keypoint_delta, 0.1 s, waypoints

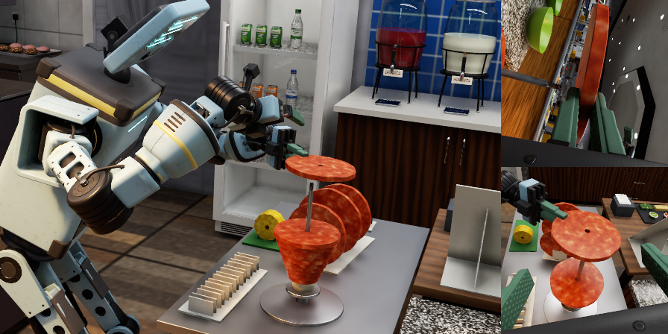R 73 356 1425, 50 43 75, 86 -36 -36, 110. L 162 497 1664, 51 2 -86, 5 -100 1, 13. Base. Camera 869, 2 30 95, 100 -5 0

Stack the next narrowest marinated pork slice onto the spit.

R500501499501500501501498502 L487511468485509493488484494 B501500500
